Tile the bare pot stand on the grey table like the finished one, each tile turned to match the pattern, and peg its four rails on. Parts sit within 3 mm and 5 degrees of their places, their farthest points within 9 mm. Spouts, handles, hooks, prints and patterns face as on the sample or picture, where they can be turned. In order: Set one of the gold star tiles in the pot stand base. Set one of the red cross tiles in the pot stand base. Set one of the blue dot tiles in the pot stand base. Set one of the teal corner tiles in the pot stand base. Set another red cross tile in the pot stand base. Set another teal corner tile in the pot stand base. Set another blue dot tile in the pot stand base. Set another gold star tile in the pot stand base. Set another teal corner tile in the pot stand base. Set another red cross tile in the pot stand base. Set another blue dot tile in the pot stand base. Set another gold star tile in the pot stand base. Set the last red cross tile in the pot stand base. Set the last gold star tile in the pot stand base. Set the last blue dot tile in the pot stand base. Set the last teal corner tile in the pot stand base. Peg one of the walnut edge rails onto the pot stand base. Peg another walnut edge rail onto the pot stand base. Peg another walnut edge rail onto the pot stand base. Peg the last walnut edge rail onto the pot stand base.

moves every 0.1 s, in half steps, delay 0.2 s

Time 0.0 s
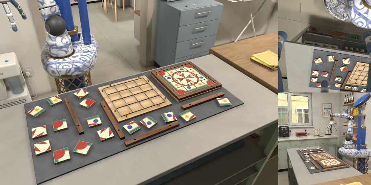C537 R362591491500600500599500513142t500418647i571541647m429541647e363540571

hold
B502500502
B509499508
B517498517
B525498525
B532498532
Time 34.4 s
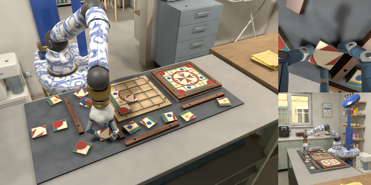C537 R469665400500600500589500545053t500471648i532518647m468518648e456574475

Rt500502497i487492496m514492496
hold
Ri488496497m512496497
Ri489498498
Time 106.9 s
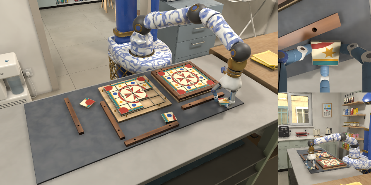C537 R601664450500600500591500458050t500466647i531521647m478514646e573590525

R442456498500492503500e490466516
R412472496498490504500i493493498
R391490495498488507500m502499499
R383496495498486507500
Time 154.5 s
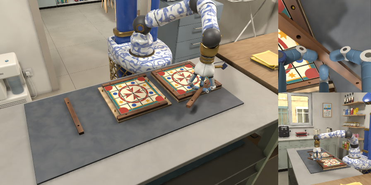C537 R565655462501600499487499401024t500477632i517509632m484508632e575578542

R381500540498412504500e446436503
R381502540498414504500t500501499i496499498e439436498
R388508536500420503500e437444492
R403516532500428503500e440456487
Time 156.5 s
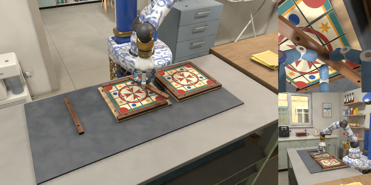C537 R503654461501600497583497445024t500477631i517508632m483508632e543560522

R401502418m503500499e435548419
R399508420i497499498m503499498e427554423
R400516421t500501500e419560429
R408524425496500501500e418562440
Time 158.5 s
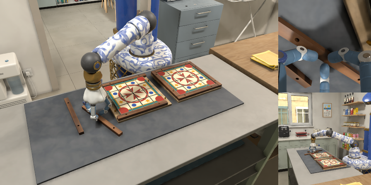C537 R459666424500600495583497445019t500479632i514508631m487508632e508589490

Rt500492500i508505500m492505500
R502500499t500489502i510506500m490506500
Rt500489501
R502502499t500492501
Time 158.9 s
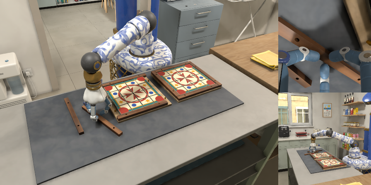C537 R459666424500600495583497445027t500478633i518511633m482511633e508589490

Rt500494500
hold
R500500500t500498500
R500484500
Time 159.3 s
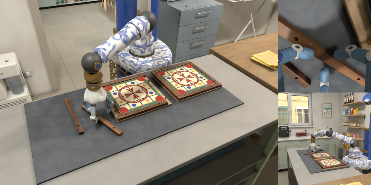C537 R459666424500600495583498445042t500469632i524514633m476514633e509589490

R500464500500498500500t500500501
R499468498503480500500t500503501
R499486496508456501500t500503500
R498500494508454501500
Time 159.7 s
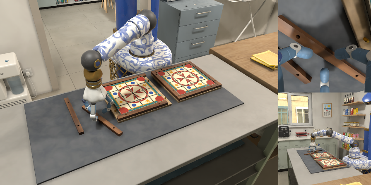C537 R459661423500600496587498450042t500469633i524514633m476514633e507587491

R499502496504468499500
R500500500502484499500t500501500
R500500500500494500500
hold
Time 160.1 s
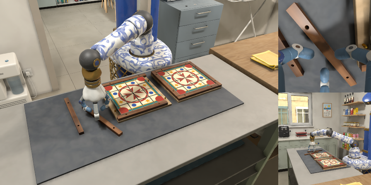C537 R459661423500600500596500473041t500471633i524514633m476514633e504589490

hold
R498518501500496500500
R497534503500494500500
R497532500500496500500
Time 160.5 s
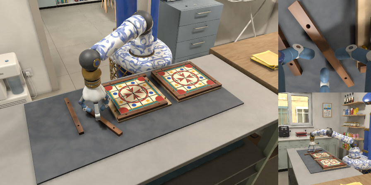C537 R459662423500600500597500475040t500472633i524514633m476514633e504589490

R500522500t500503500i497498500m503498500e505514493
R500514500t500508500i492496500m508495500
R500508500t500512500i489494500m510494500
Rt500501499i498499498m502499498
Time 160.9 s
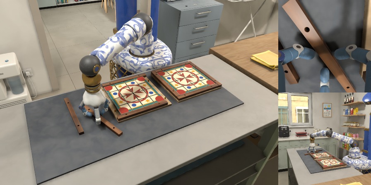C537 R459668423500600500597500477037t500474633i523513633m477513633e504592489

Rt500500498i497498497m503499497
hold
Rt500502499i496497498m503499499
hold
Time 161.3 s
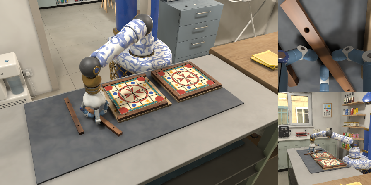C537 R458669423500600500597500477027t500478632i519511632m482509631e504592488

hold
hold
R500492500m502500499
R500482500t500501500
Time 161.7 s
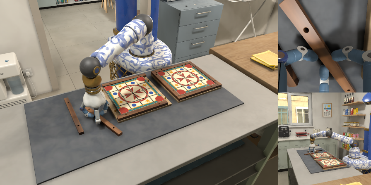C537 R459669423500600500597500477026t500479632i519511632m483509632e504592488

R500464500i497498499
R505450503
R524446520500504500500m501500499
R547450539500508500500
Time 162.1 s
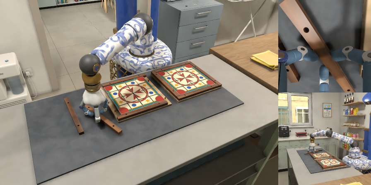C537 R459663423500600500597500477026t500479632i519511632m483509632e505588490

R575468561500512500500e585434542
R593488577502514499500i496498498m502500499e601434555
R601496583502516499500t500502499i495497498m504500499e597436566
R602498585500516500500e587442573
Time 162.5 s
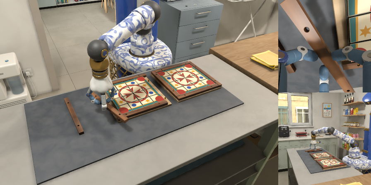C537 R474655435500600499595500469026t500479632i519511633m483509631e521574499

R602500585502516499500e577448579
R602500585502516499500e567454582
R601500583502516499500t500502499e560458587
R601502583502516499500e554464590
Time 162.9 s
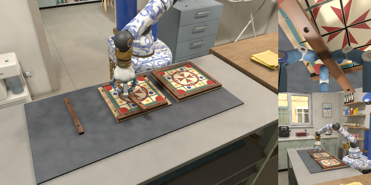C537 R493655452500600498591499459025t500479632i519511633m483508632e539562517

R593508577502516499500i495497497e545472584
R582514567502514499500e535482572
R561516551502510499500e526490551
R540514534502506499500e518496532
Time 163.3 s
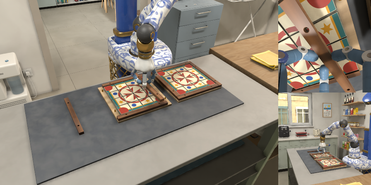C537 R513656469501600497586498449025t500479632i519511633m483508632e548555536

R521508516502504499500i496497498m503500499
Ri496498498m502500499
hold
hold
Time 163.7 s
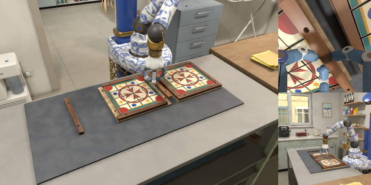C537 R521658475501600498583498445025t500479632i519511633m483508632e551555540

R500506500501498502500t500501500
R502514499501498504500
R500516497
R500512500
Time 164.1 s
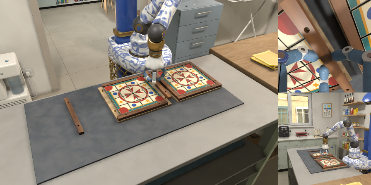C537 R521660475500600498584500446025t500479632i519511633m483508632e552556539

R498510501
R500510500
R500510500
R500508500
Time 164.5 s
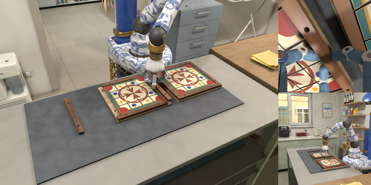C537 R521662475499600498584500446025t500479632i519511633m483508632e552557538

R500506500
Ri496497498m503501499
Rt500502499
hold
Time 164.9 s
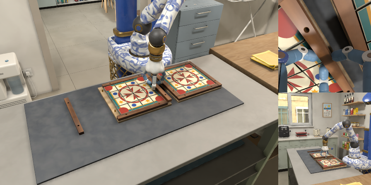C537 R521664475499600498584500446024t500480632i519511632m483508631e552557537

hold
R500498500503500500500i496497499
R500494500
R500496500503498500500m503502500
R500496500503496497500t500501499i496497498m502502500
R500500500
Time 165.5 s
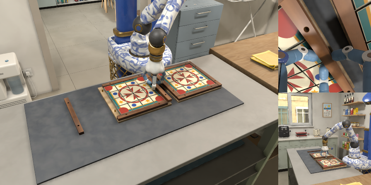C537 R521663475499600500584501446025t500480632i519511633m484508631e552557537

R500504500
R500506500
R500508500
R500506500
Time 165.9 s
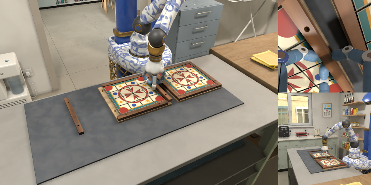C537 R521664475500600501585500447025t500480631i519511633m484508632e552557536

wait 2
Ri498499499m501501500
Ri499500500m501500500
Rt500499500i501500500m499501500
Rt500498500i502501500m498501500
Rt500497500i502501500m497502500
Rt500496501i503501500m497502501
Rt500496501i502501500m496503501
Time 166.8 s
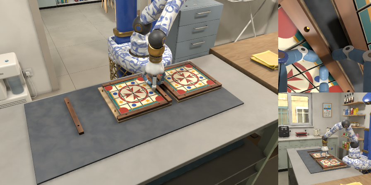C537 R521664475500600501585500447027t500479631i521512633m483508631e552558535

Rt500496501
Rm497503501
Rt500497500m497502501
hold
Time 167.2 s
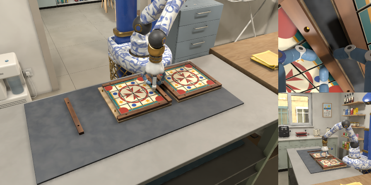C537 R521664475500600501585500447034t500475631i523513633m480510631e552558536

hold
R500500500t500501500
R500496500
R500488500t500502500
R500478500e502496512
R508478501500500497500t500500501i499500500
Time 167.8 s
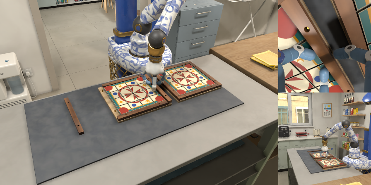C537 R521663475500600501585500447036t500474631i523513633m478512632e552557536

R524488498502500493500
R529496497504500492500m500501501
R522500498504500492500
R512500498
